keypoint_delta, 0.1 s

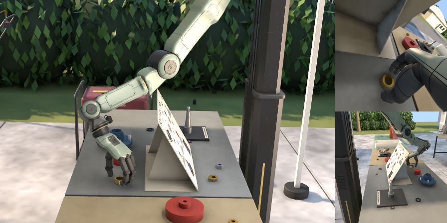R -151 789 1583, -1 100 0, 84 1 -54, 64, tips 20 15 148, 27 98 150, 5 98 150, -16 98 145. Base. Camera 816, 1 32 95, 100 -3 0

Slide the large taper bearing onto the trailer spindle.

R501505502t500500500i500500500m500500500r500500500 B500500500
